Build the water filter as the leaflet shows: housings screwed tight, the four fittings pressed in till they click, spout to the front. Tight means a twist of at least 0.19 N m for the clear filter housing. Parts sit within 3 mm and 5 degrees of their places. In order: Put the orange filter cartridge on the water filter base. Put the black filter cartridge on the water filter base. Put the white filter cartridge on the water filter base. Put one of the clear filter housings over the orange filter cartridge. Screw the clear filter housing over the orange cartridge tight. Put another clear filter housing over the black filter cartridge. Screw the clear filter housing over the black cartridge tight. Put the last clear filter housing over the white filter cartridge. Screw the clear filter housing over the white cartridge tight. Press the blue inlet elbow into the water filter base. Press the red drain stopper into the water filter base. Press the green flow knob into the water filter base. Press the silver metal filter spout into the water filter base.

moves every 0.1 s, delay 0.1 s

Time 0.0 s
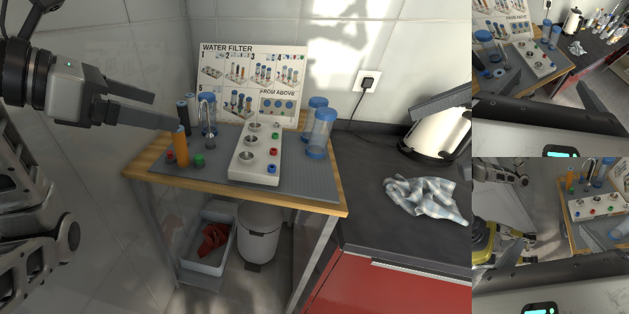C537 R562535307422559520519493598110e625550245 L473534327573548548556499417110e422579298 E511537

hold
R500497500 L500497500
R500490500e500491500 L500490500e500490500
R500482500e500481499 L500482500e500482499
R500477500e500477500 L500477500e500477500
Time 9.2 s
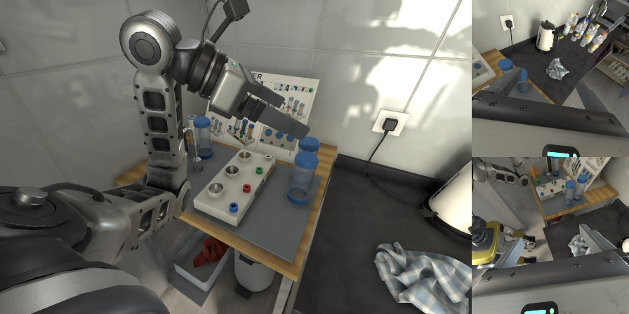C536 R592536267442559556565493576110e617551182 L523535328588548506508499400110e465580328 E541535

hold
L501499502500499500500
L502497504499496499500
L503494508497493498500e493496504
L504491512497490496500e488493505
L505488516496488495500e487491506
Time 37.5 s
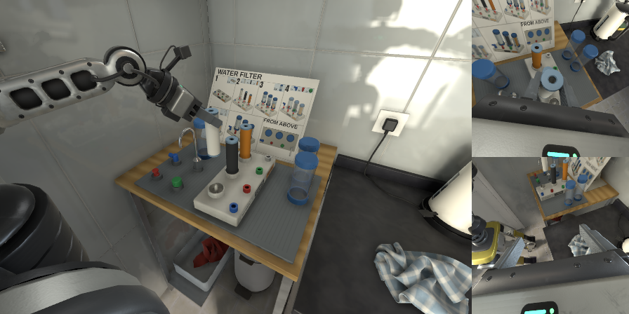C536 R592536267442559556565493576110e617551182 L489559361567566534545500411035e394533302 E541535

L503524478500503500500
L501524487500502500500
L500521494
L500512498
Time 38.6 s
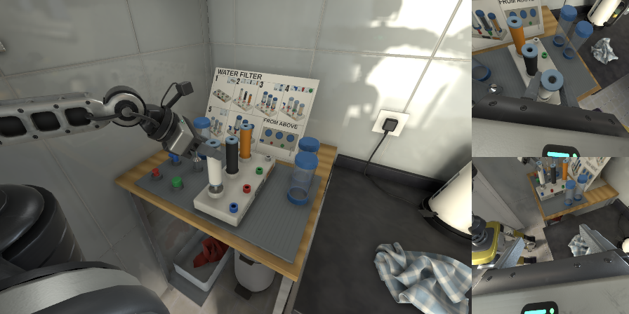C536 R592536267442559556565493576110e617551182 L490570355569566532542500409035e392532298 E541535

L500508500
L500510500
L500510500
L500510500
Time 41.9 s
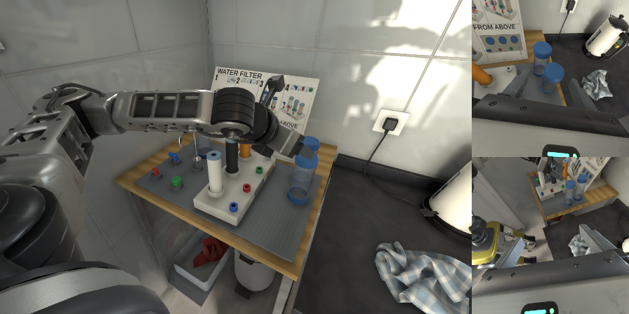C536 R592536267442559556565492576110e616551182 L539567352564559550562500421079e434542337 E541535

L504510500
L501503500500500500500
hold
hold
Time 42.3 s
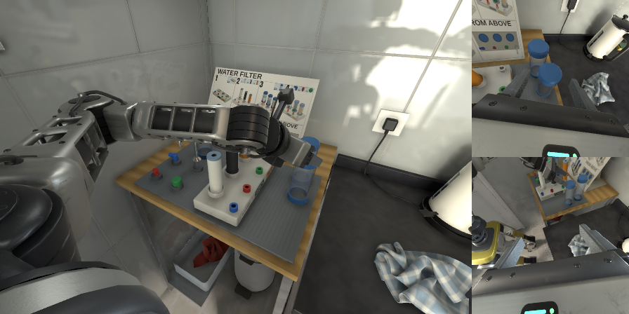C536 R592536267442559556565493576110e617550182 L541570352563558551563500422079e435542338 E541535

hold
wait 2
L506507505
L512515510
L515520511
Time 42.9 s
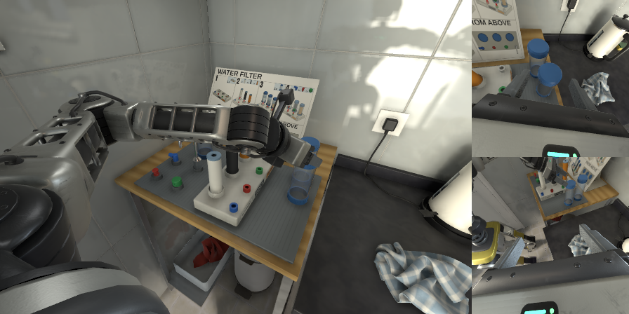C536 R592536267442559556565492576110e617550182 L542572354563558551563500422079e437544339 E541535

L514518511
L511514509
L508510506
L503506503
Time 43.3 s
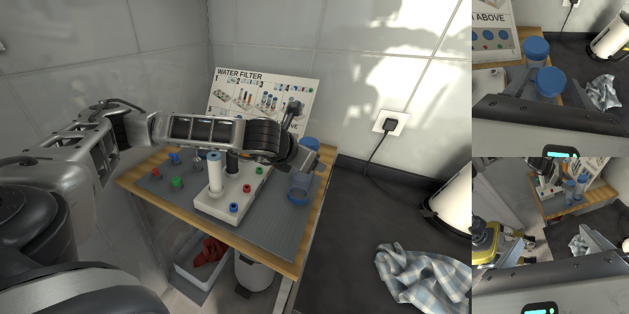C536 R592536267442559556565493576110e617550182 L548579358563559551562500422079e442547339 E541535

hold
hold
L500499500500500500460
L501500500500500500460
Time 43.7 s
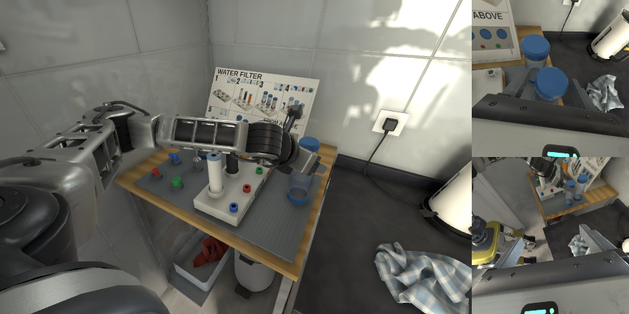C536 R592536267442559556565493576110e617550182 L548580358563559551563500422074e442547339 E541535

L501500500500500500460
L500500500500500500490
L500500500500500500490
L500500500500500500490
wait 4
L500487500
L499474501
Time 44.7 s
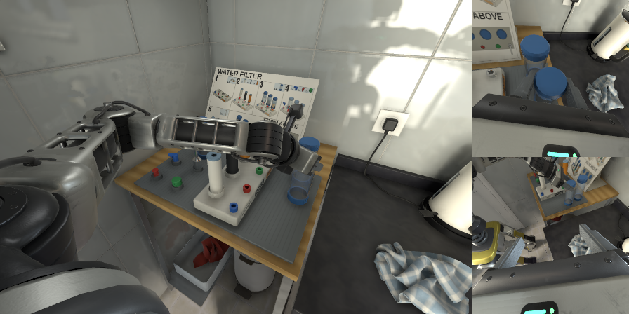C536 R592536267442559556565493576110e617550182 L548580358563559551563500422056e442546339 E541535

L496465503500499500500e498484501
L494462506500498500500e498482501
L490462510500497500500e496483500
L486465514500496500500e492485499
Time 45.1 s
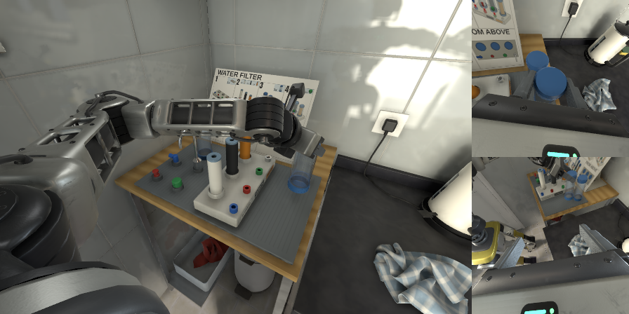C536 R592536267442559556565492576110e616551182 L547565360562559552564500423056e441540340 E541535

L482466518500494500500
L479468522500493500500
L475471526500492500500
L471474529501491500500
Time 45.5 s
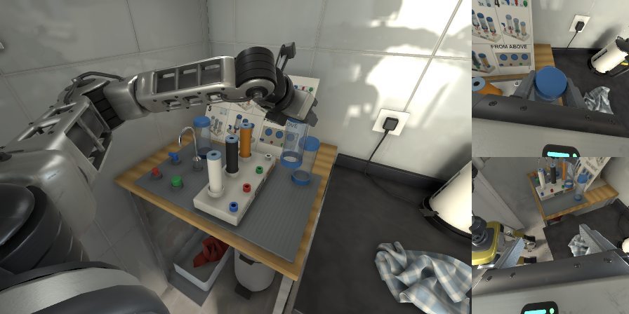C536 R592535267442559556565493576110e617550182 L538550368557559557571500429056e436534339 E541535

L467476533501490500500
L465477534500490500500
L465478535500489499500
L465481535500489500500e490492495
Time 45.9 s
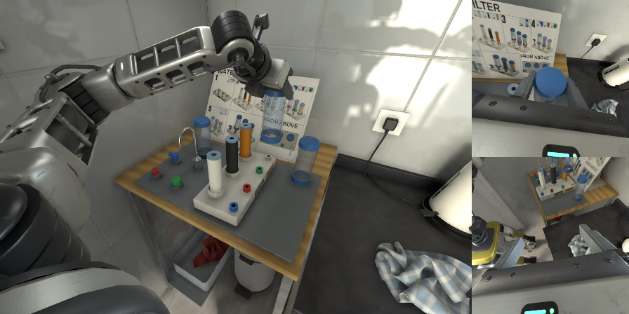C536 R592535267442559556565493576110e617550182 L524539383548559565580500440056e430532336 E541535

L468488531500490500500
L474494525501492500500
L483503516501495500500
L492508507500497500500
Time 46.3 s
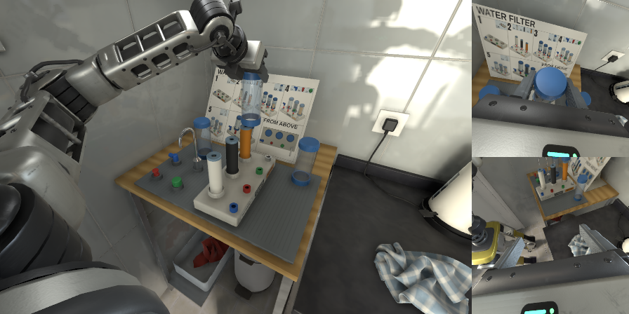C536 R592536267442559556565493576110e617550182 L511536395539558571588500452056e426532334 E541535

L497507503
hold
L500500500
hold
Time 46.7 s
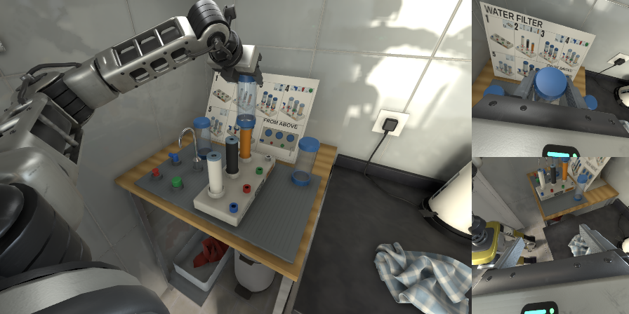C536 R592536267442559556565493576110e617550182 L510538396538559572588500453056e426532334 E541535

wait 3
L500510499
L500522499
L500534500501500500500
L500541500
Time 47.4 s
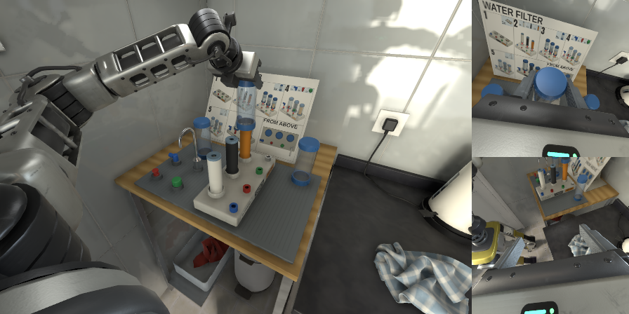C536 R592536267442559556565493576110e617550182 L510544396538558572588500453056e424534333 E541535

L500544500
L500541500
L500531499
L500520499
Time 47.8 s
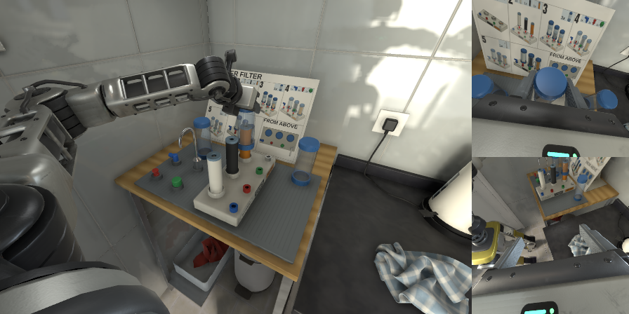C536 R592536267442559556565493576110e617550182 L510563396538558572588501453056e422538332 E541535

L500513500
L499510500
L499508500
L500507500
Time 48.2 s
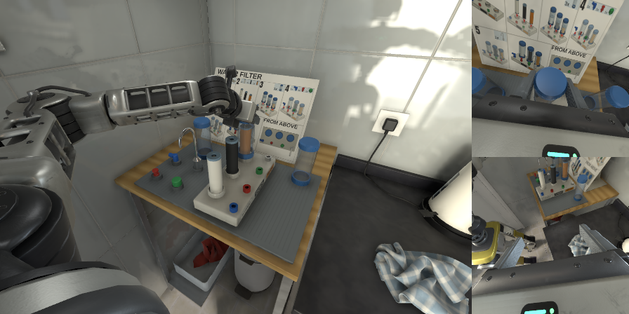C536 R592536267442559556565493576110e617550182 L510568396538558572588501453056e421539331 E541535

L500505500
hold
hold
L500500500
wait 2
